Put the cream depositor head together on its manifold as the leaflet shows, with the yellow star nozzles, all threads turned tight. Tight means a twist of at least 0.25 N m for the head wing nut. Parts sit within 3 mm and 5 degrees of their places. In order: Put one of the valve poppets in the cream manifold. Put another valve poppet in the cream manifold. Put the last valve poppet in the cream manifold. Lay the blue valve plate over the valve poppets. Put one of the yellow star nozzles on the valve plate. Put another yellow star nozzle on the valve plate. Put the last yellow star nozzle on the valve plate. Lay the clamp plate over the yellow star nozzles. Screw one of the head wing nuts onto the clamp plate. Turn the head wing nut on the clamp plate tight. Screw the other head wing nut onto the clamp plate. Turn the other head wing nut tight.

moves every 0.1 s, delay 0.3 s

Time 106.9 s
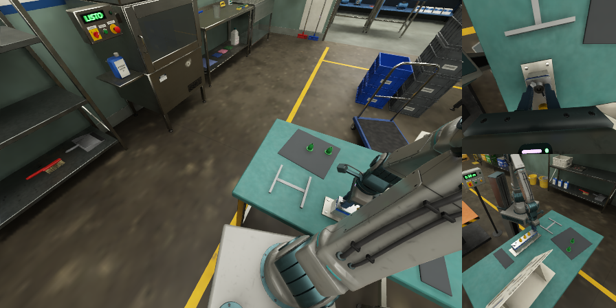C552 R607651311500600500558500582024e568523274

R500500500500537500500
R500500500500542500500
R500499500500538500500
R500499500500531500500
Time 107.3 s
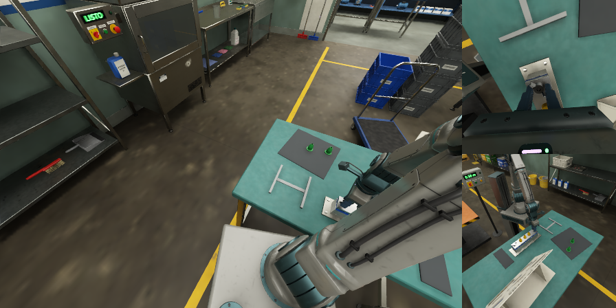C552 R607651311500600500579500562025e568523275

R500499500500521500500
hold
R500499500500504500500
hold
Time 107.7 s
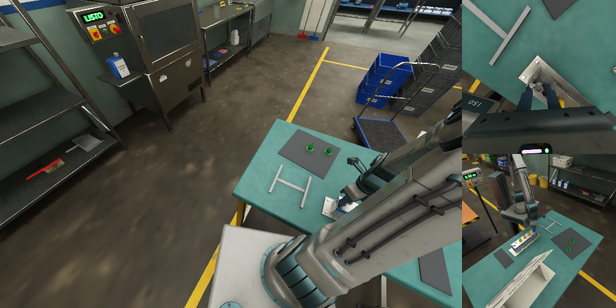C552 R607651311500600500597500523027e566523276

hold
R500499500500501500518
hold
hold
hold
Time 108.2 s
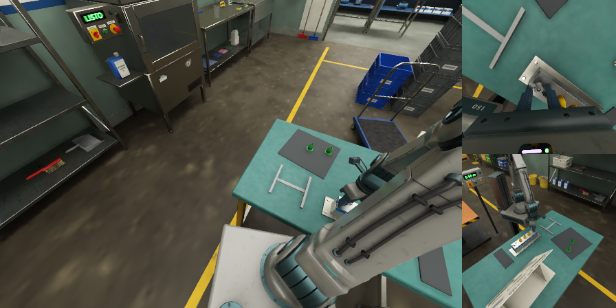C552 R607651311500600500598500521034e566523276

hold
hold
R500491500
R500480500
R498467498
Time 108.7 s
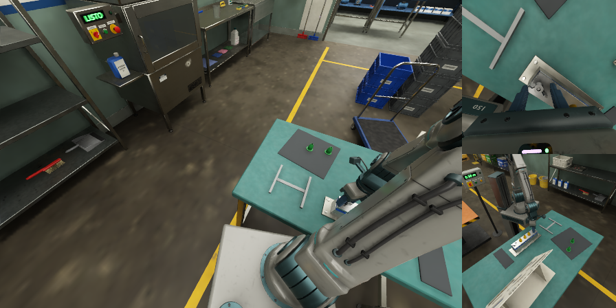C552 R607651311500600500598500521045e566523276

R497461495
R495461491
R493466488
R493474489
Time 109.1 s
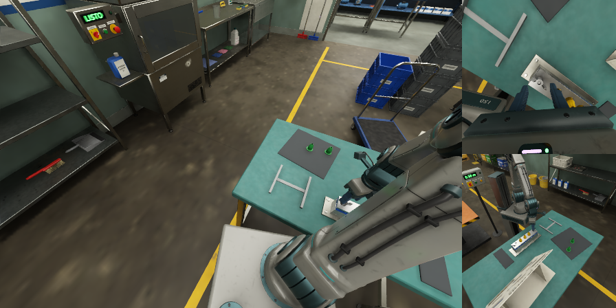C552 R606640310500600500598500520045e558520270

R495482492
R498491496
hold
R500500500
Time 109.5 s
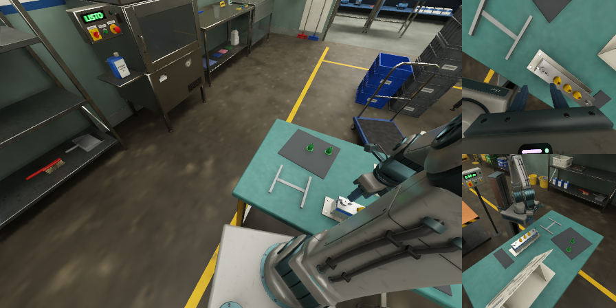C552 R604629307500600500598500520045e549518264

hold
hold
hold
hold
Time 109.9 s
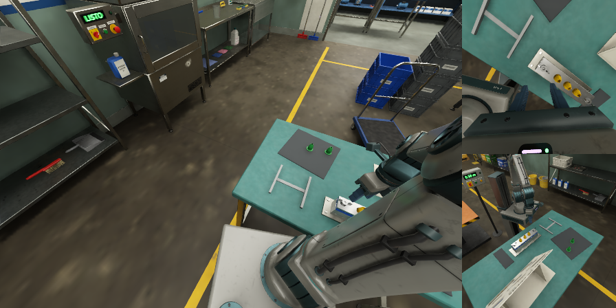C552 R603628306500600500598500520045e547518262

hold
hold
hold
hold
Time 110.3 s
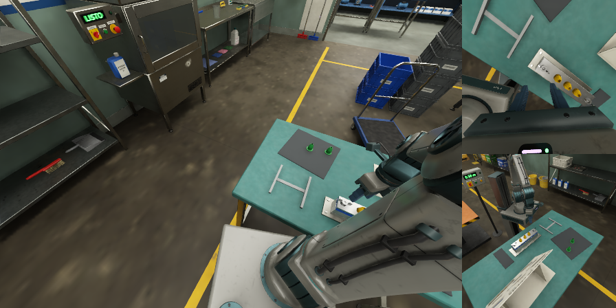C552 R603628306500600500598500520045e547518262

hold
hold
hold
hold
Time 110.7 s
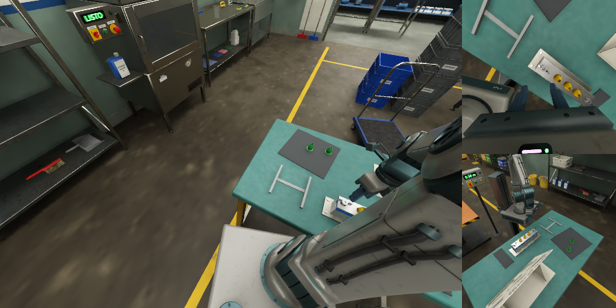C552 R603628306500600500598500520045e547518262

done
